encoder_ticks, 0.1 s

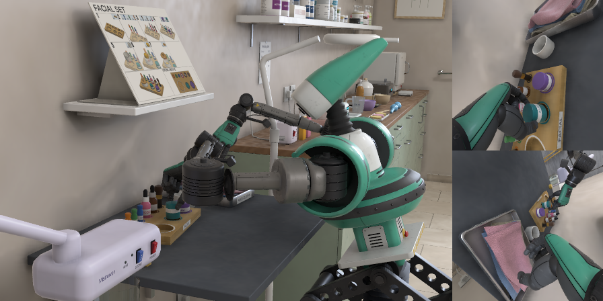R joints 101 66 -64 88 -72 81 95, 605 -322 907, 44 -11 -89, -11 98 -18, 36, tips 15 21 124, 21 72 125, 4 73 125, -12 72 122, -27 75 109. L joints 107 40 -84 113 54 -76 34, 581 65 850, 20 29 -94, -81 58 0, 22, tips 16 -21 124, 16 -72 125, 7 -45 63, -10 -43 56, -22 -41 51. Torso joints 112. Base. Camera -240 1652 1343, 38 -91 -18, -92 -39 2
3192,2804,1316,3046,1230,2969,3125,36,15,21,124,21,72,125,4,73,125,-12,72,122,-27,75,109,3268,2501,1089,3332,2664,1181,2431,22,16,-21,124,16,-72,125,7,-45,63,-10,-43,56,-22,-41,51,112,0,0,2048

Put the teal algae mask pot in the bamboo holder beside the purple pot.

3192,2804,1316,3047,1230,2969,3125,37,15,20,124,21,72,125,4,73,125,-12,73,122,-27,75,109,3268,2497,1088,3331,2662,1179,2433,7,18,-44,119,17,-51,119,7,-45,63,-10,-43,56,-21,-41,51,112,0,0,2048
